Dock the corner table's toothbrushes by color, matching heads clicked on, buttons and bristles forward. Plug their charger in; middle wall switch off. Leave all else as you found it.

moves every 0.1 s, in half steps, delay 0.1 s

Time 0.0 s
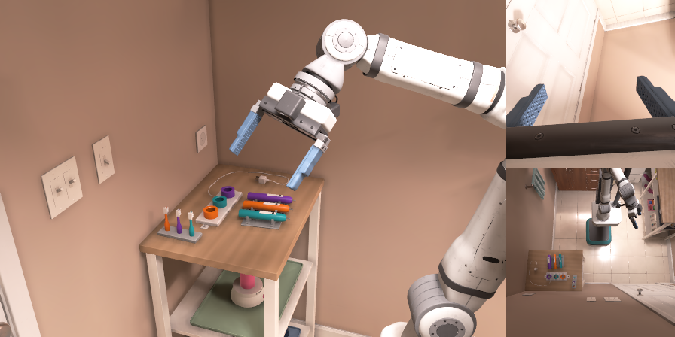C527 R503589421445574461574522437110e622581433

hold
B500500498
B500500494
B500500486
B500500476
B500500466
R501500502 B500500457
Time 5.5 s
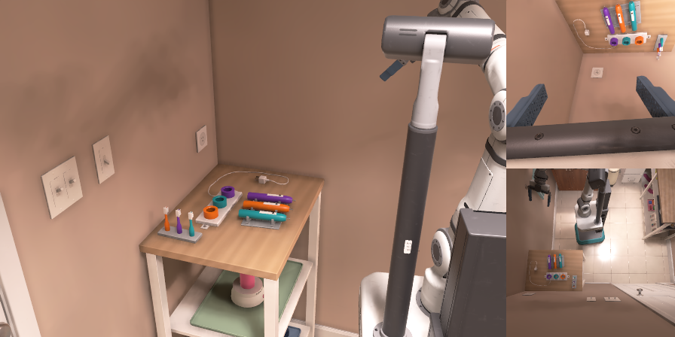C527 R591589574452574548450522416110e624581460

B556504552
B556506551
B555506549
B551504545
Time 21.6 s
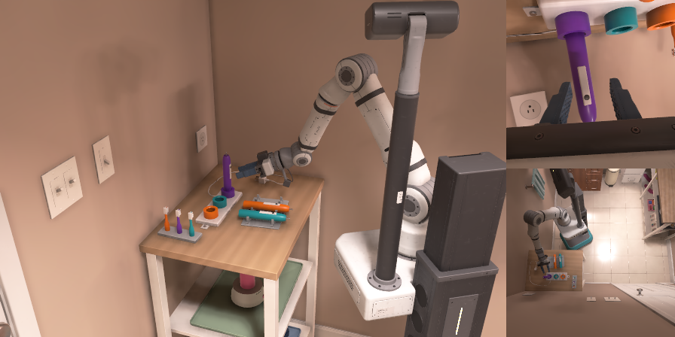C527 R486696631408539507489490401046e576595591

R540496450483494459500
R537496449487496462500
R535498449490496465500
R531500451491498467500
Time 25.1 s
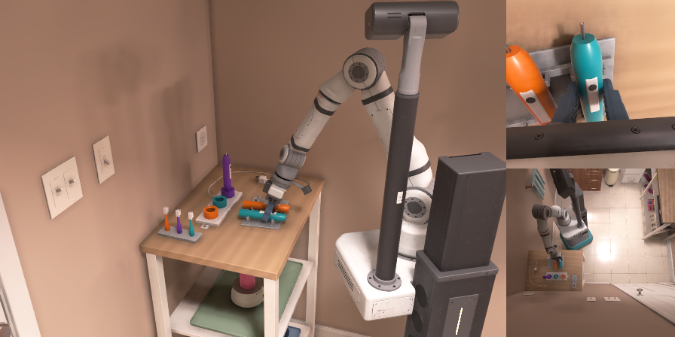C527 R509720595463593492477483404028e576588573

R494456506517480505500
R487458511528470507500
R484466514537462508500
R480474516539458508500
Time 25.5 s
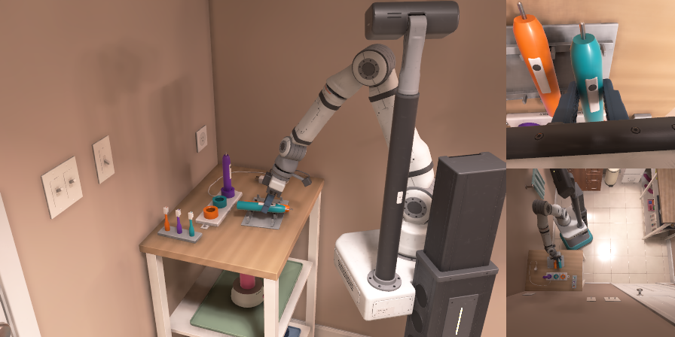C527 R507712596461592499491494401028e582585569

R477474519541456507500
R476476521542456506500
R473476520544458505500
R473478520544458504500
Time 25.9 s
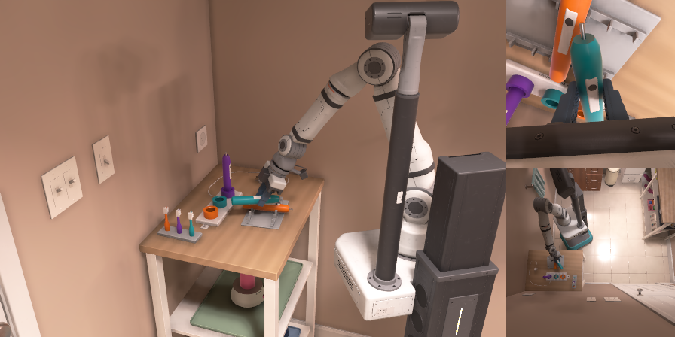C527 R503707600454588512522524406028e584584566

R471478521545458501500
R471478521545460501500
R471476521544460499500
R471476521545462497500
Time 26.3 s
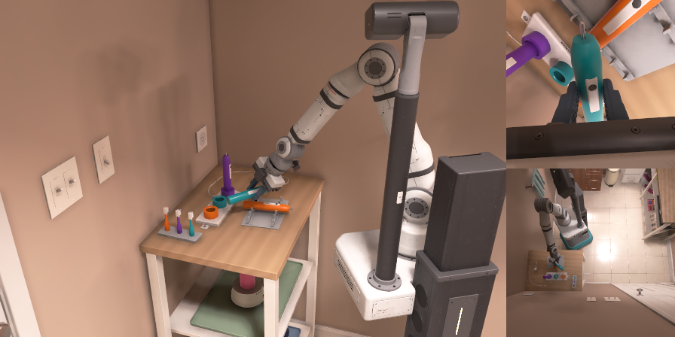C527 R497702605447581525548553430028e583584565

R469478521547462496500
R469478520549462495500
R469478520549462493500
R469476520548464492500
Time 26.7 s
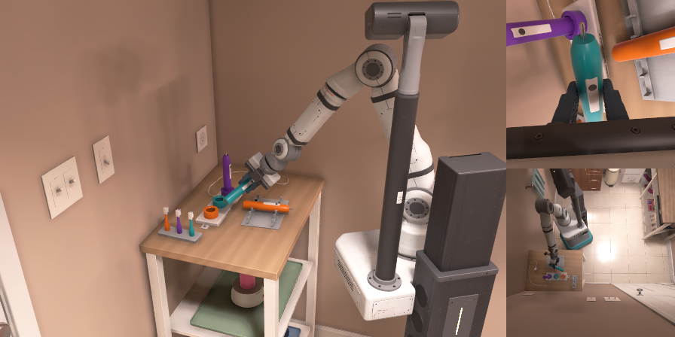C527 R490697609440572535565569468028e581584565

R469476520548466492500
R468478518550466491500
R467480516550466491500
R467480516550468491500
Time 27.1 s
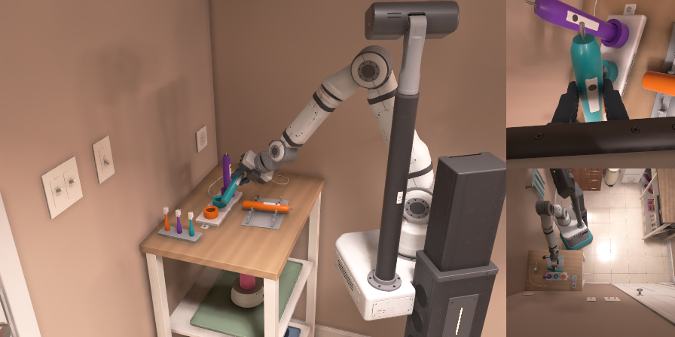C527 R483693613434562543572568512028e578586565

R467480516550468491500
R469484513551468488500
R469488513551470488500
R471492513551470488500
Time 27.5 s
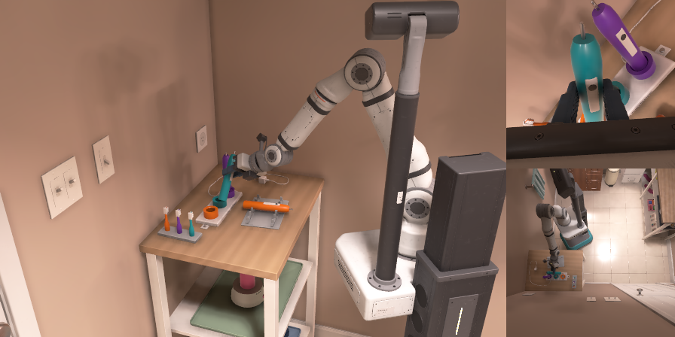C527 R476689617428550547569550552028e574588567

R472500512552472486500
R474506511550474486500
R475510509547476488500
R483508506535480490500
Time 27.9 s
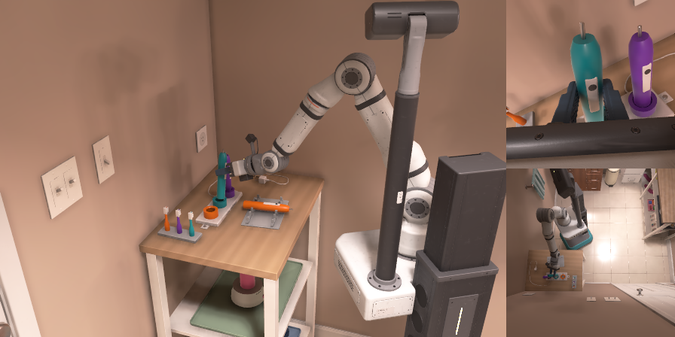C527 R470689619422539548558519579028e568592569

R491506503521488495500
R496502501510494499500
hold
hold
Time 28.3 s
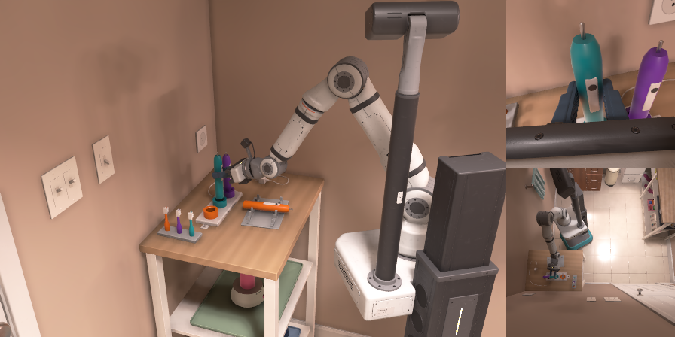C527 R467691620419535547550501587028e565594572

R502498499500500500500
R502500499
R502504499
R500508500
R500512500
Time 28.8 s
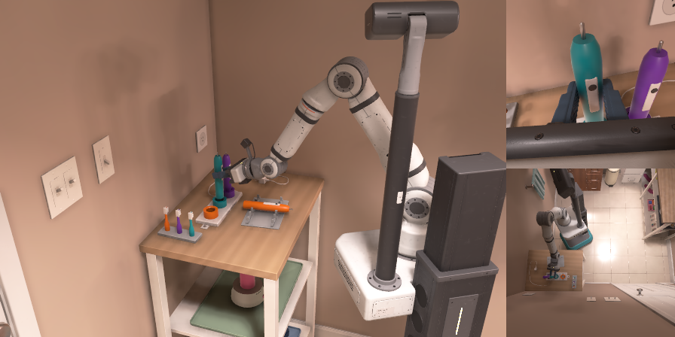C527 R467691620418534546550500587028e565594572

R502512499
R502512499
R500510500
R500512500
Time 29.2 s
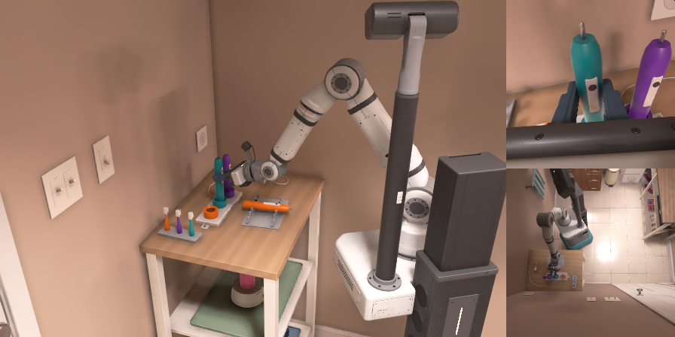C527 R467693620418534546550500587028e563595572

R502512499
R502510499
R502510499
R500510500
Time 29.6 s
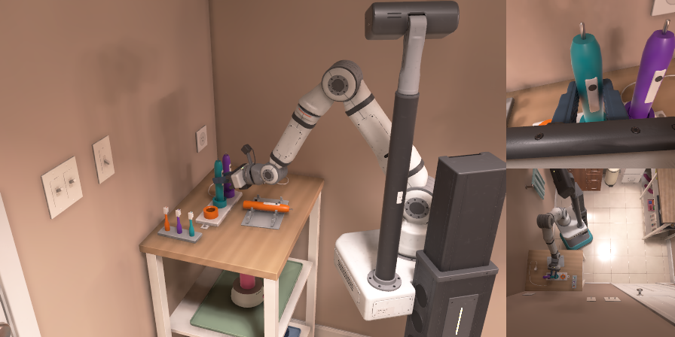C527 R467696620418534547550500587028e561597573

R502512499
R502510499
R502510499
R502512499
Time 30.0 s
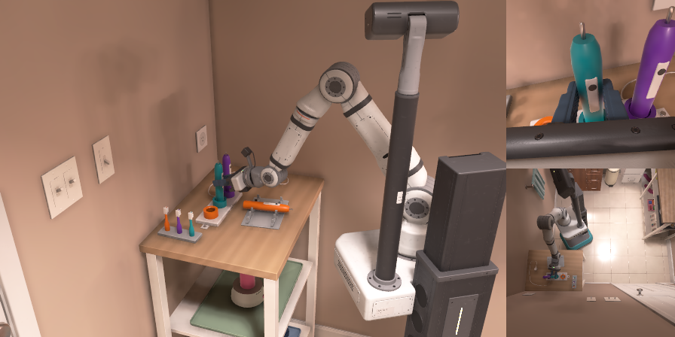C527 R467698620418534547550501587028e560598574

R500516500
R500518500
R498500501500500500500
hold
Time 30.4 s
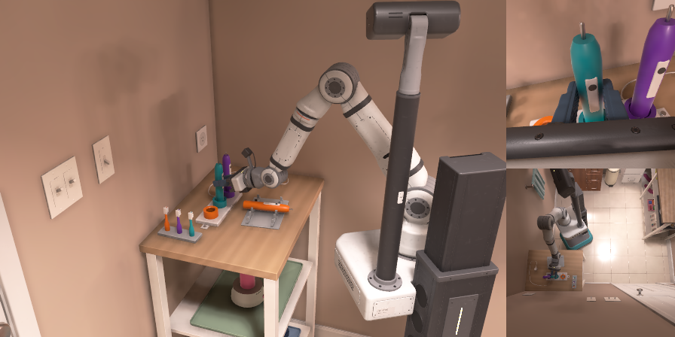C527 R467698620418533547550500587028e559599574

hold
hold
hold
R500502500500500500518
R500500500
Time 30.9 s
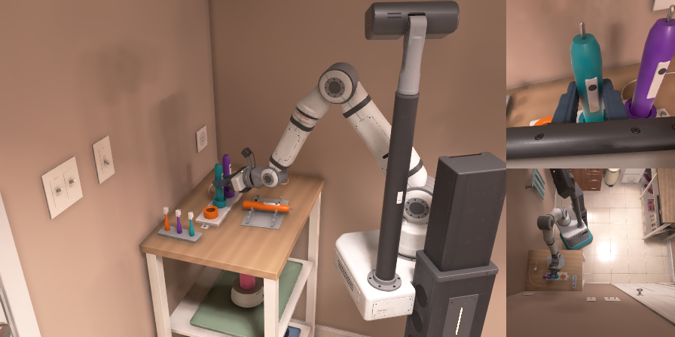C527 R467698620418533547550500587028e559599574

hold
hold
hold
hold
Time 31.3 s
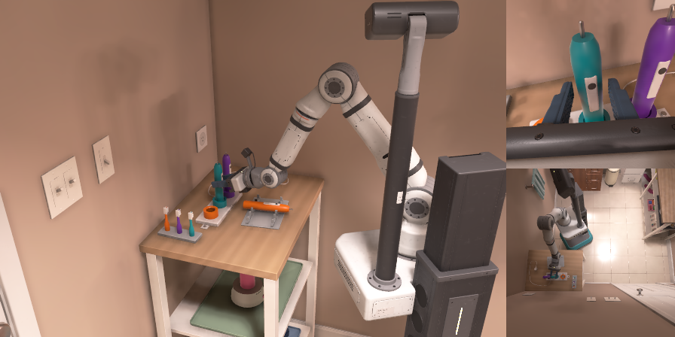C527 R467698620418533547550500587046e559599574

hold
hold
hold
R511500494
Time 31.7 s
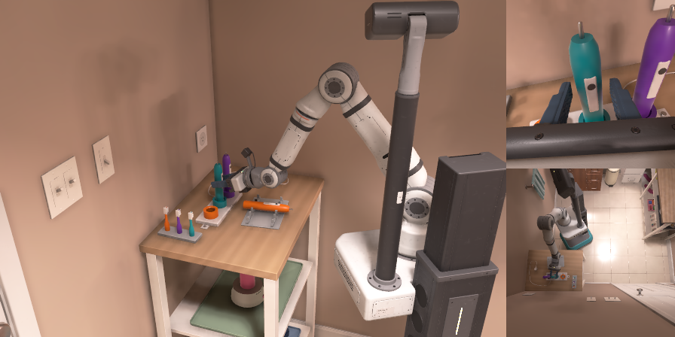C527 R467698620418533547550500587046e559599574

R521498486499498496486
R533496467496496489500
R536494447493492479500
R518494424489484468500
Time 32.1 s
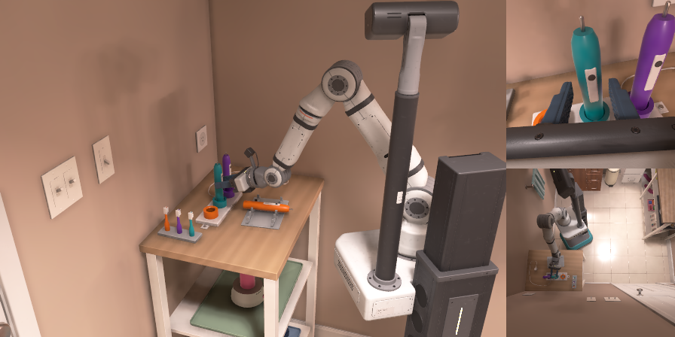C527 R471698617419537545548500587039e562596572

R492494412486476460500
R465494406485472459500
R444494407485470459500
R434494409487470458500
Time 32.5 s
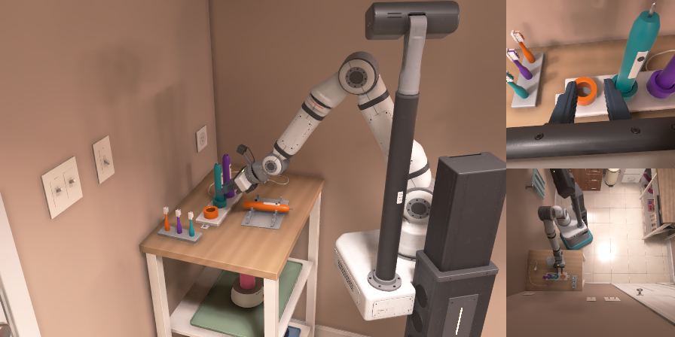C527 R471697599426561529534497594032e571589564

R433496413489470457500
R439500418490472459500
R445504424490474461500
R462506448494480470500
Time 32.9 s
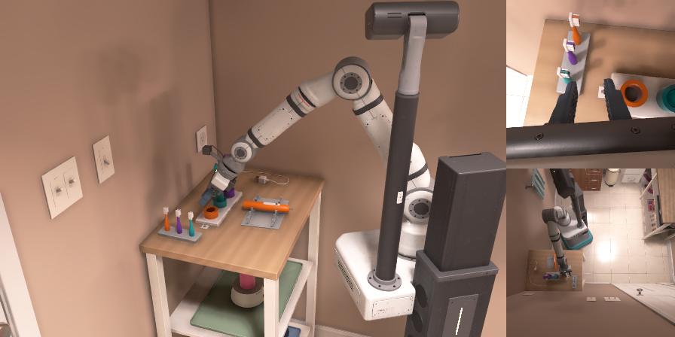C527 R457696581444582509512498599032e564593561

R477508472495486480500
R492504488497492491500
R497502497499498496500
R499500498
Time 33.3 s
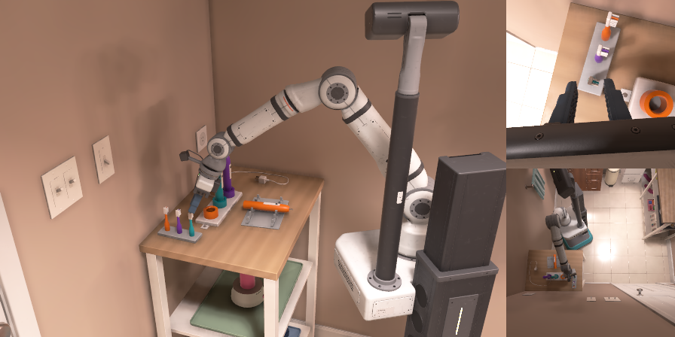C527 R451697574458591500501500600032e556598560

hold
R500502500
R499514503
R499530503
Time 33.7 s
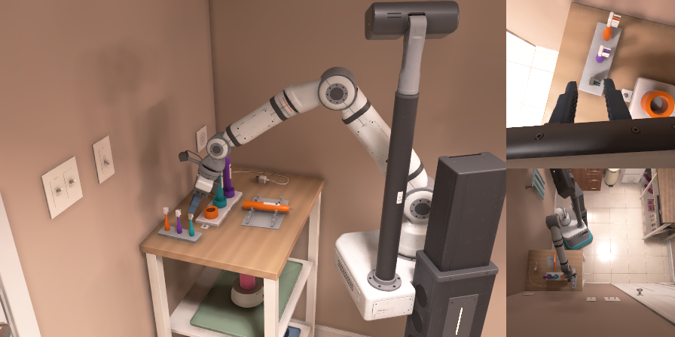C527 R451698573458591501501500600032e556598560

R494556502
R492574501
R492580501
R494570500
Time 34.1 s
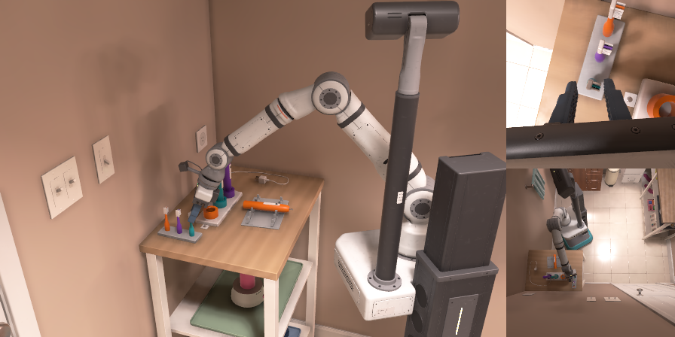C527 R450708574458591500501500600032e551602561

R496548501
R498528501500500500468
R500514500
R500506500
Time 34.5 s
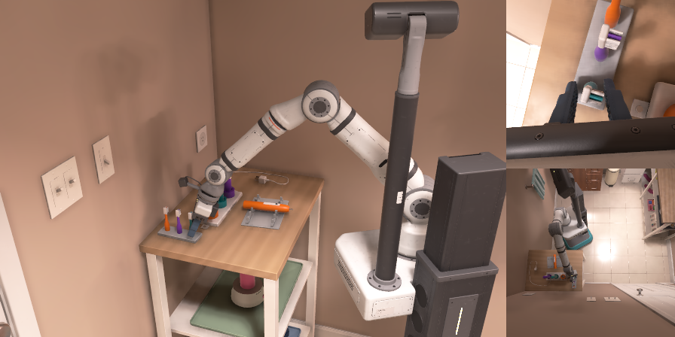C527 R449720574458591500501500600032e545608561

hold
hold
hold
hold
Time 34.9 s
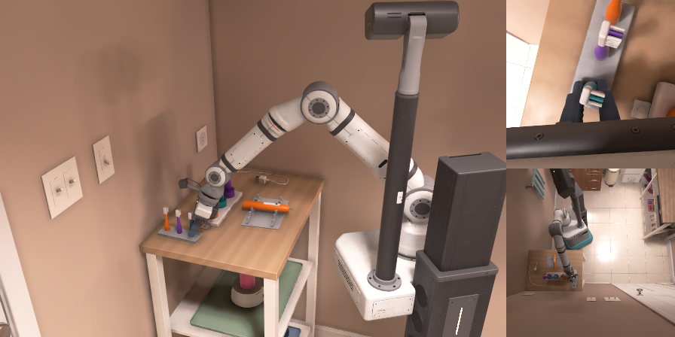C527 R449721574458591500501500600015e545608562

hold
R500488500
R501474502
R503452509498508501500
R507436519497520499500
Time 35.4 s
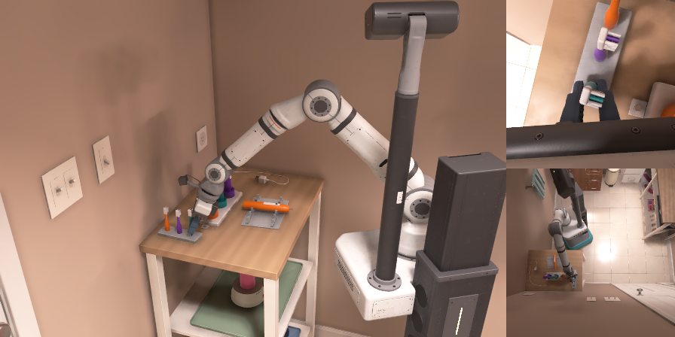C527 R449717574458591501502500600015e546607561

R513426536497536497500
R517426549494548496500
R524424562494556496500
R526424567497560497500
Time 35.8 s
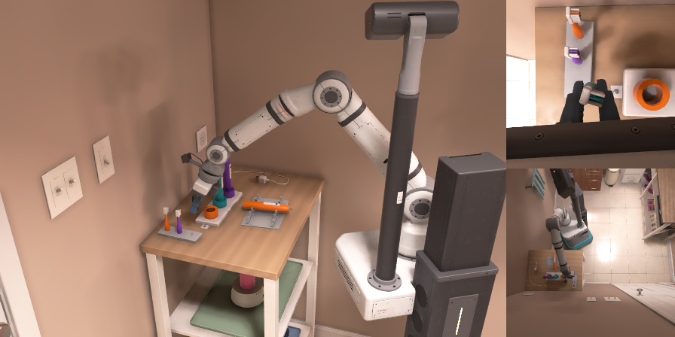C527 R452701583461592509530503595015e553601562

R528424568499562498500
R529428570501564497500
R529428570501564497500
R530434568503564497500
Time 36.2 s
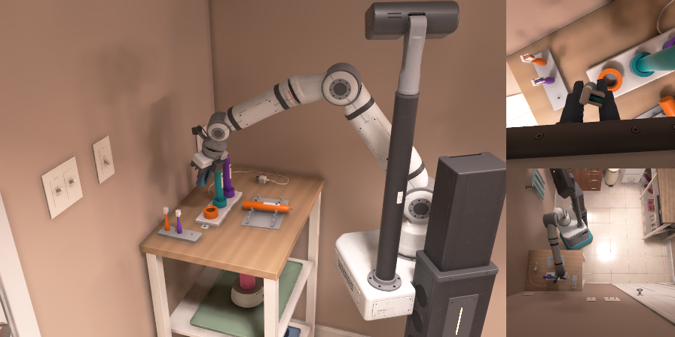C527 R458685598471592525569503572015e559596563

R532440565504564499500
R533448565504562501500
R532466561506560500500
R528482556506556498500
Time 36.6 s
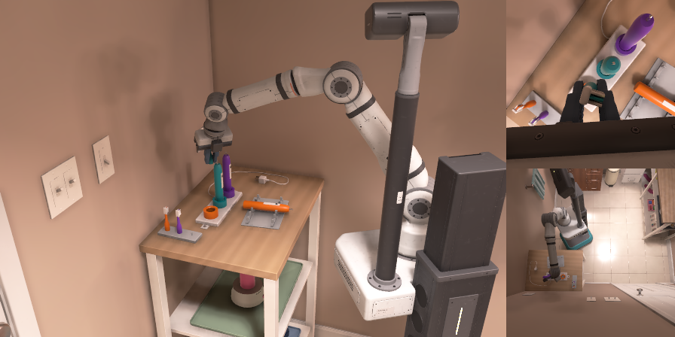C527 R465673612486592537594501533015e560596565

R521496541504544499500
R514504527502528499500
R508504510502514499500
hold
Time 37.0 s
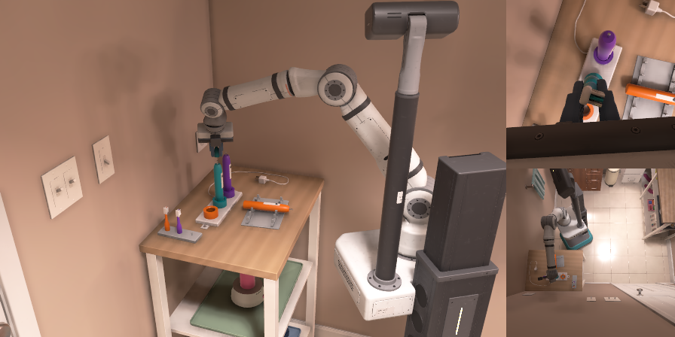C527 R469672619498591542600500505015e557598568

R500500500
hold
hold
R498504501
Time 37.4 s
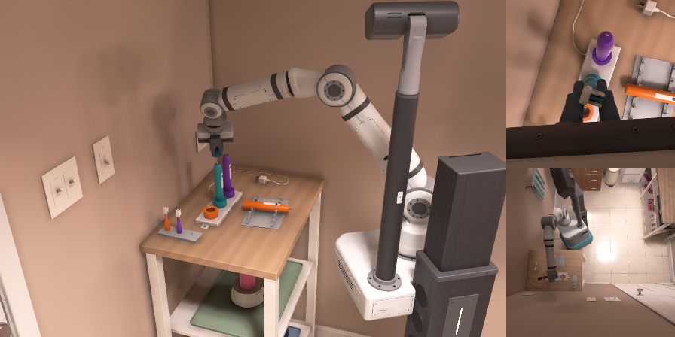C527 R469672620499591542600499505015e557599568

R498508501
R500512500
R500512500
R500510500
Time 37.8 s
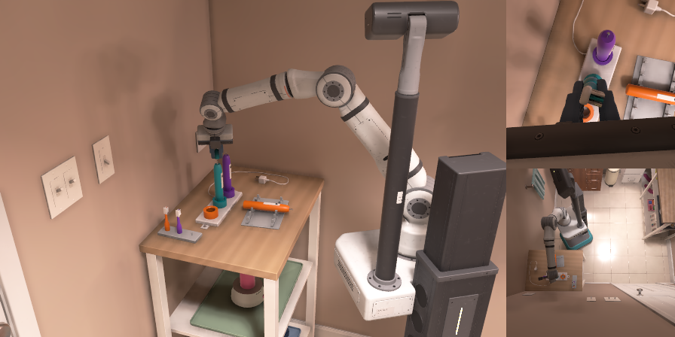C527 R469674620499591542600499505015e556599568

R500512500
R500512500
R500510500
R500510500
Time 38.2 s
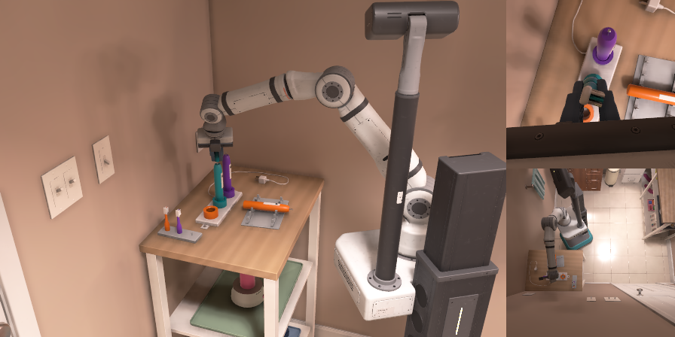C527 R469677620499591542600499505015e556600568

R500512500
R500514500
R500514500
R502516499
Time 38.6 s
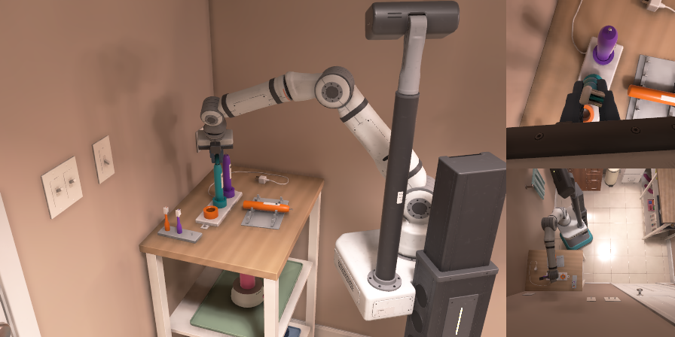C527 R469678620498590543600500505015e555600568

R500520500
R500520500
R500522500
R500526500
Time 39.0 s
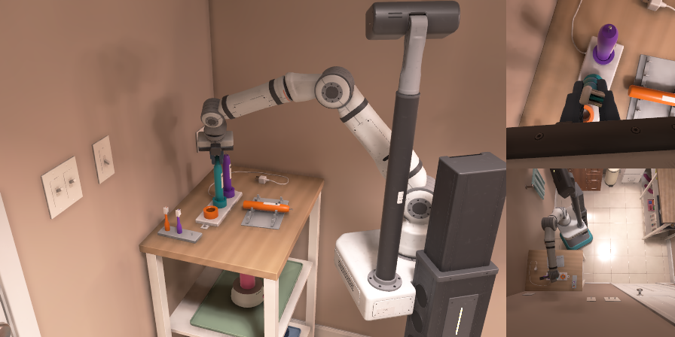C527 R469680620498590543600500505015e555600568

R498502501500500500500
hold
R499502503498500501500
hold
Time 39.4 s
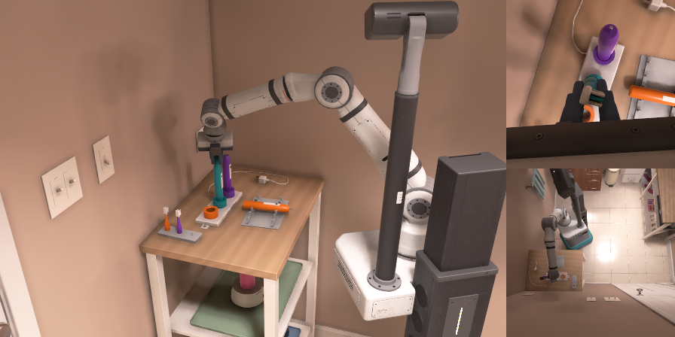C527 R469679620498590543600500505015e555600568

hold
hold
R502500499497500499517
hold
R500500500500500500500
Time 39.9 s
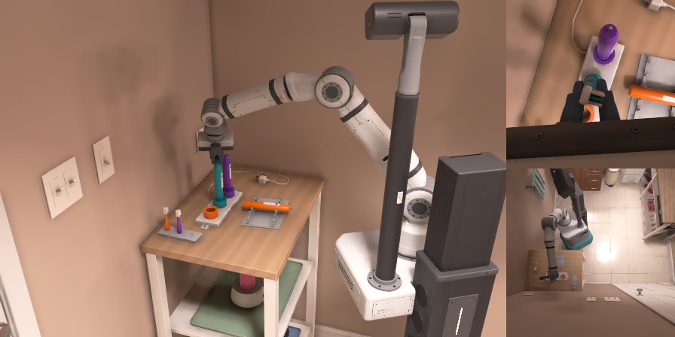C527 R469679620498591542600500505015e555600568

hold
hold
hold
hold
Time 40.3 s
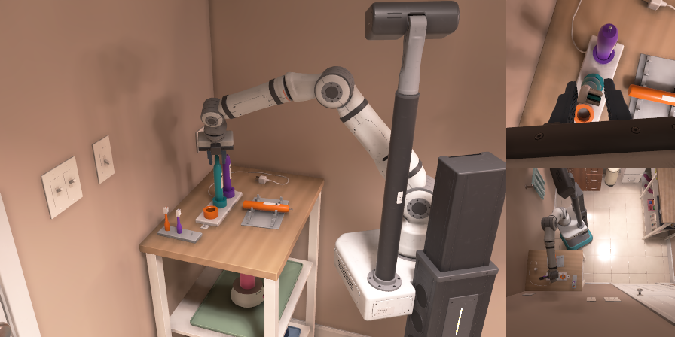C527 R469680620498591542600500505032e555600568

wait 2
R500498489
R500498477500498500500
R493498456497490499500
R484500438495482498500
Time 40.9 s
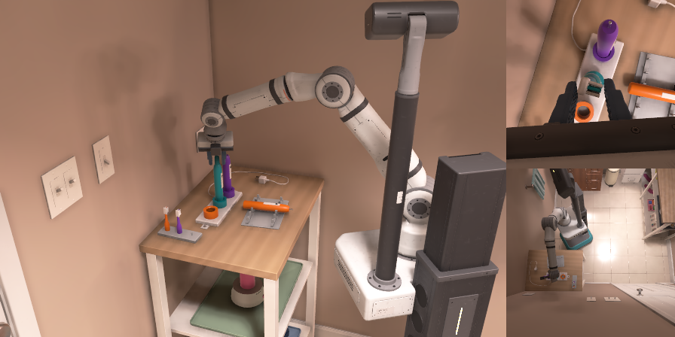C527 R469679618498591542600500506032e556599567

R469508424492472496500
R454518417490464497500
R440528421490460497500
R432534427490458497500
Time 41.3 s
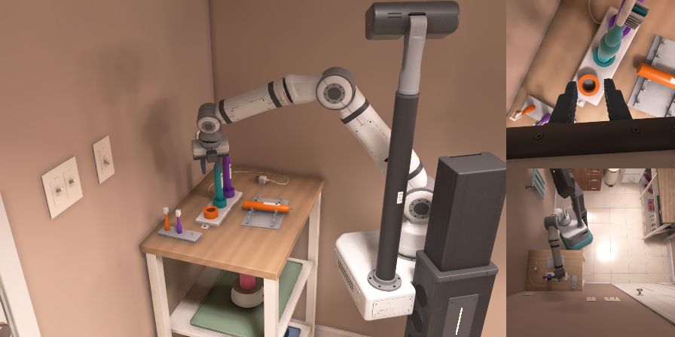C527 R463681602492593537597498525032e555599562

R430540429490458497500
R432542433490458497500
R436544440490460497500
R445544447493464498500
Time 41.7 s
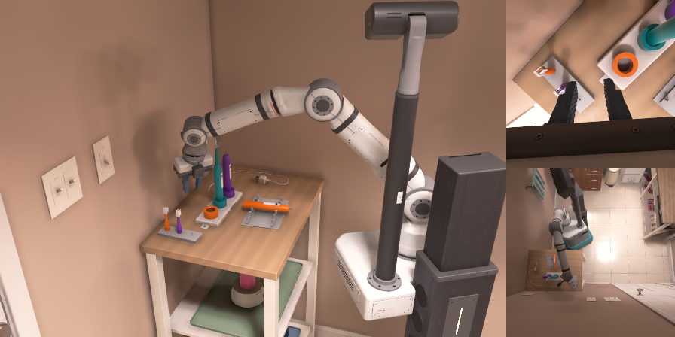C527 R448689587485595526585499553032e546607559

R462538465495474498500
R477524478496484499500
R488512491497492499500
hold
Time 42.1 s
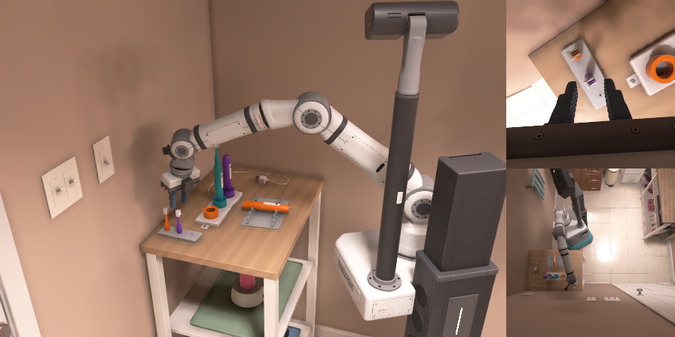C527 R439697579482597519572500569032e539614558

hold
hold
hold
hold
R500514500
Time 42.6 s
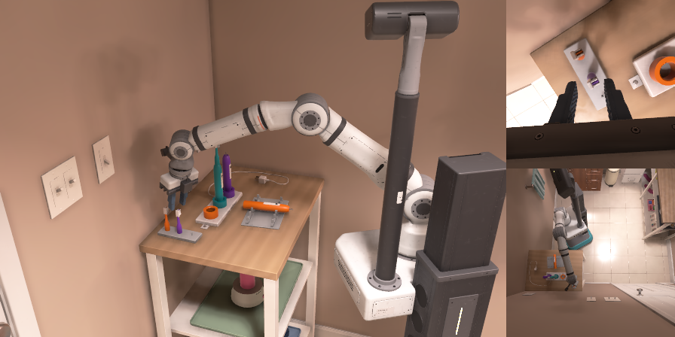C527 R439698578482597518571500570032e538615558

R500532500500498500500
R500558500
R500574500500498500500
R500578500
